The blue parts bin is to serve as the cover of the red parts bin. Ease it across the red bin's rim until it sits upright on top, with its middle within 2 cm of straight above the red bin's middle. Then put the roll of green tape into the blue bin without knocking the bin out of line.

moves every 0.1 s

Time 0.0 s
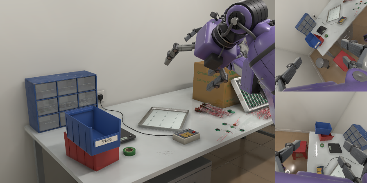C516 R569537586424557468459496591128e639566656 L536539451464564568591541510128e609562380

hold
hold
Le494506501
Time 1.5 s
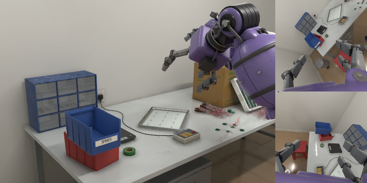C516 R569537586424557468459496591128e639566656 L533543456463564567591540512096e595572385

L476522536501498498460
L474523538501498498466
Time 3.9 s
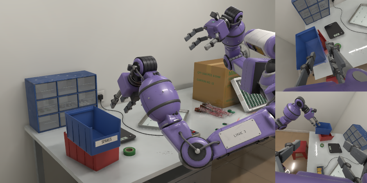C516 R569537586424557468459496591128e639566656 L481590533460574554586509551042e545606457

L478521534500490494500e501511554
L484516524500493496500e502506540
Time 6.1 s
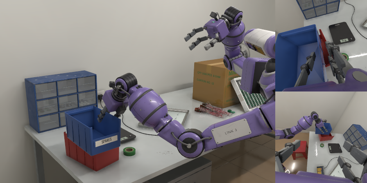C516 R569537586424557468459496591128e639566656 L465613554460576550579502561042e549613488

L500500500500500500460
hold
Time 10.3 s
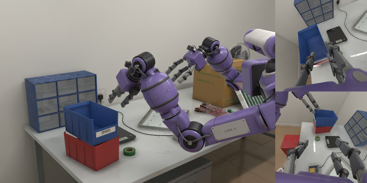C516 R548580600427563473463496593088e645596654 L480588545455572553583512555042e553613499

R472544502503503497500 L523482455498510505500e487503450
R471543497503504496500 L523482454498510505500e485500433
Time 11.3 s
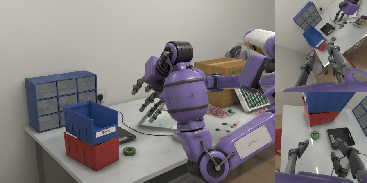C516 R513625586439579493476490596084e610599647 L506567496459566563591533524042e552604432

R468533476504504495500 L527477458500506502500e528472439
R470532477503504495500 L525478461500505502500e532471444
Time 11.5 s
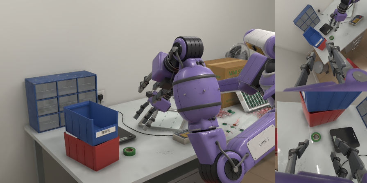C516 R506633581442582497478488597084e600605640 L512562487461565565591535520042e558598418

R472528480503505496500 L523479465500504502500e534471450
R478522485503504497500 L518484473500503501500e529476463
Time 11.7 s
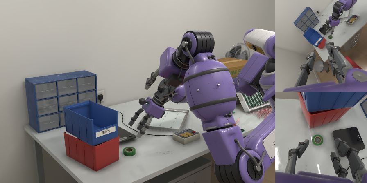C516 R500640576445584500481487597084e593609633 L517557479461565566591537518042e565592407

R485514490502502498500 L513488482e521482476
R492507496501501499500 L507494492500501500500e512490488
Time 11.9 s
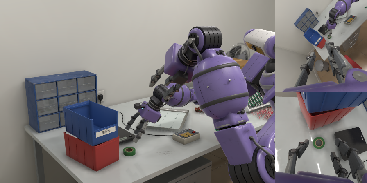C516 R497643574447584502482486597084e589611629 L519555476461564566591537517042e570588401

hold
hold
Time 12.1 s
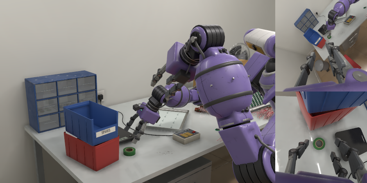C516 R496644573447585503482485597084e588611628 L521554474462564566591537516042e571587400

hold
R500500500 L500500500
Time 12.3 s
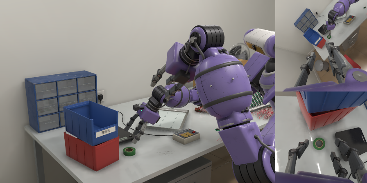C516 R496644573447585503482485597084e588611628 L520554474462564566591537516042e571587400

hold
R499503500
R496510500
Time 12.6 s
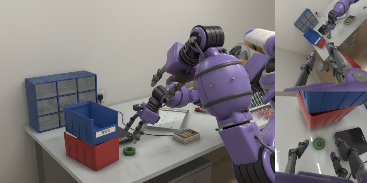C516 R496644573447585503482485597084e588611628 L521554474462564566591537516042e571587400

R494518501
R491525501500501500500
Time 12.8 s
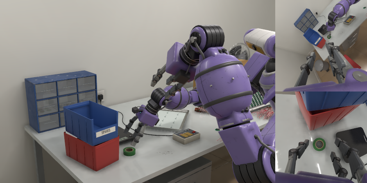C516 R494648574447585503482485597084e588612627 L520554474462564566591537516042e571587400

R491526500
R492522500
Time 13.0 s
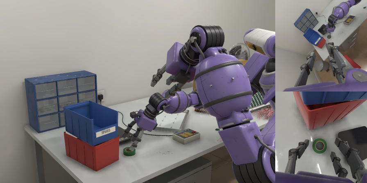C516 R492654574447585503483486597084e588615625 L520554474462564566591537516042e571587400

R494517501
R495514500
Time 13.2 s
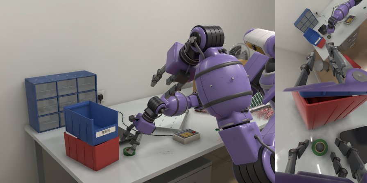C516 R491658574447585503483485597084e588616624 L520554474462564566591537516042e571587400

R497509500
R499504500
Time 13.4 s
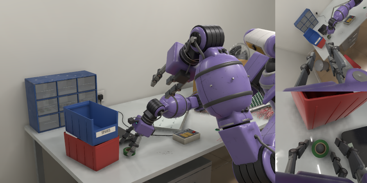C516 R490661574447585503483485597084e588617624 L520554474462564566591537516042e571587400

hold
R500500500
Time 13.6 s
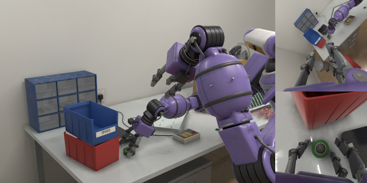C516 R490661574447585503483485597084e588617624 L520554474462564566591537516042e571587400

R500500500500500500460
R500500500500500500460
R500500500500500500460
hold
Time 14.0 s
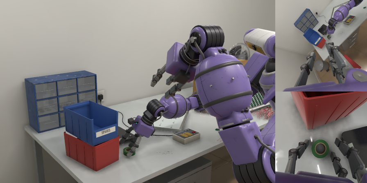C516 R490661574447585503483485597084e588617624 L520554474462564566591537516042e571587400

hold
R500500500500500500467
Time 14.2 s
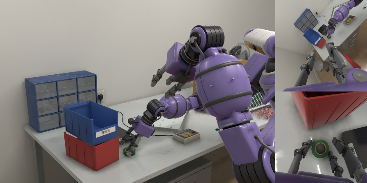C516 R490661574447585503483485597059e588617624 L520554474462564566591537516042e571587400

hold
hold
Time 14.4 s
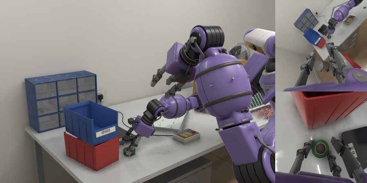C516 R490661574447585503483485597058e588617624 L520554474462564566591537516042e571587400

hold
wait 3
R500490500
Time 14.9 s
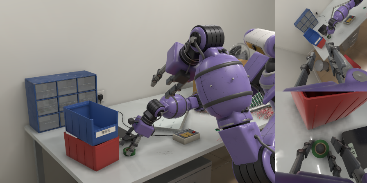C516 R490661574447585503483485597058e588617624 L520554474462564566591537516042e571587400

R500478500
R500464499500501500500
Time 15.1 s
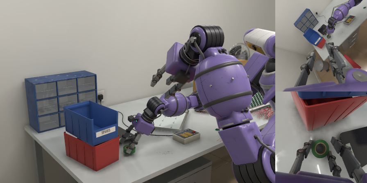C516 R490656574447585503483485597058e587616624 L520554474462564566591537516042e571587400

R500455498500502500500
R502450495500505500500
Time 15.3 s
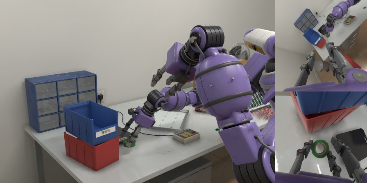C516 R490646573447585504485486598058e585612625 L520554474462564566591537516042e571587400

R503448492500508500500
R503447490500509499500
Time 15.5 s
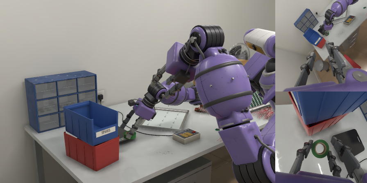C516 R491635572447584507491486599058e581608624 L520554474462564566591537516042e571587400

R503447489500510499500
R503448488500510500500e475464490
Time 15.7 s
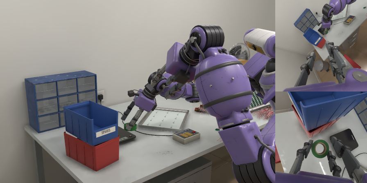C516 R491623569448585511498486599058e576603621 L520554474462564566591537516042e571587400

R502448488500510500500e476450494
R499448488500511499500e477443491 L500499500
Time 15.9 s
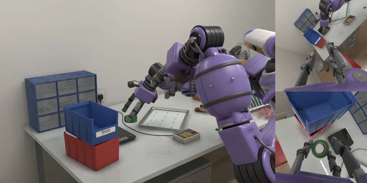C516 R492612567449585515506486599058e571592619 L520554474462564566591537516042e571587400

R493450487500513499500e477441484
R480458483500515500500e476444473
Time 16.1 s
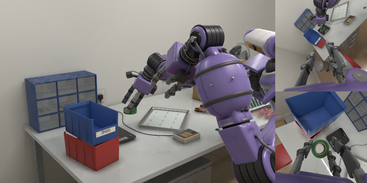C516 R491600564451585520515486598058e565579616 L520554474462564566591537516042e571587400

R468469480500516500500e475450461
R458482480500517500500e477458453
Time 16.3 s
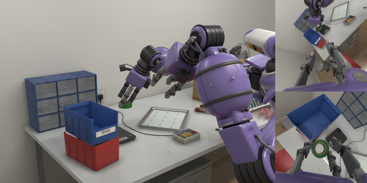C516 R484593560455585526528485595058e560567607 L520554474462564566591537516042e571587400

R453494481500516501500e479474447
R453500483500514502500
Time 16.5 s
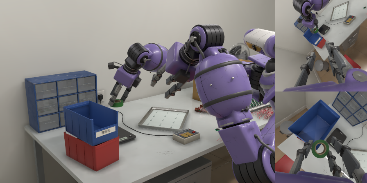C516 R473591556460586532540485590058e555561595 L520554474462564566591537516042e571587400

R456504484500512502500
R467504488500509502500
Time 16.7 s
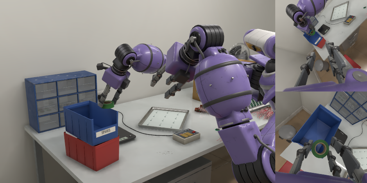C516 R463592552463586536549485586058e551559581 L520554474462565566591537516042e571587400

R478503492501506502500
R489502496
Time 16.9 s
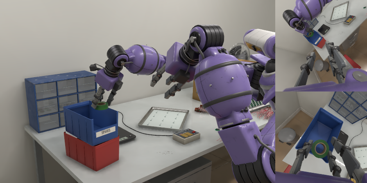C516 R458593550464585538554485583058e550558572 L520554474462565566591537516042e571587400

hold
hold
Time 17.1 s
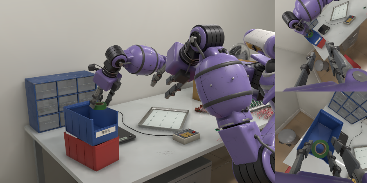C516 R458592550464585539554486583058e550558571 L520554474462564566591537516042e571587400

hold
hold
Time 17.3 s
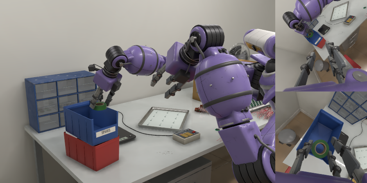C516 R458593550463585538554486583058e550558571 L520554474462564566591537516042e571587400

hold
R499511501
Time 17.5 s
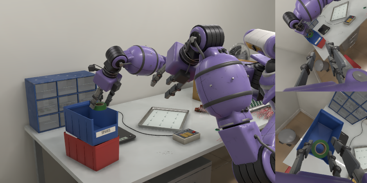C516 R458593550463585538554486583058e550558571 L520554474462564566591537516042e571587400

R498522502
R496534503
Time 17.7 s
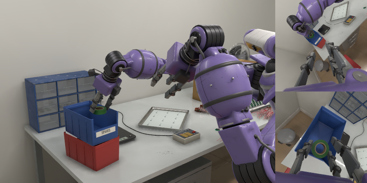C516 R457599551463585538554486583058e550561572 L520554474462564566591537516042e571587400

R495541504
R496546504
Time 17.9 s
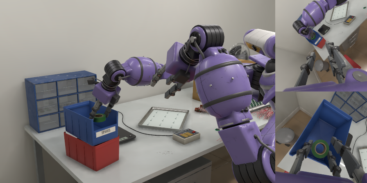C516 R456609552464585539554485583058e549565572 L520554474462564566591537516042e571587400

R496545504
R496539503
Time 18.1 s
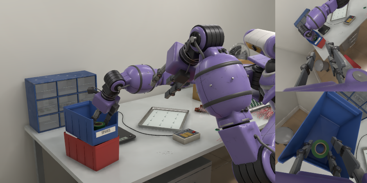C516 R455619552464585539554485583058e549571573 L520554474462564566591537516042e571587400

R497531503
R498521502
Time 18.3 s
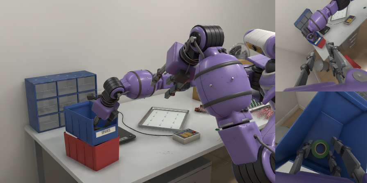C516 R454626553464585539554485583058e549574572 L520554474462564566591537516042e571587400

R499514502500501500518
R500507501
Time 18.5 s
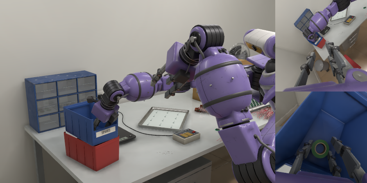C516 R454628553464585539555485582058e549576572 L520554474462564566591537516042e571587400

hold
hold
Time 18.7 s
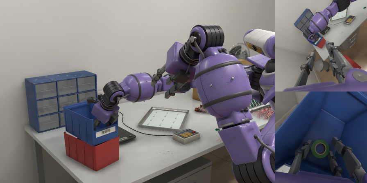C516 R454628553464585539555485582071e549576572 L520554474462564566591537516042e571587400

hold
hold
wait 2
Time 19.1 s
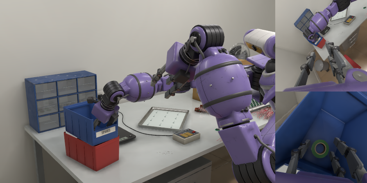C516 R454628553464585539555485583076e549576572 L520554474462564566591537516042e571587400

R500491499
R501481498
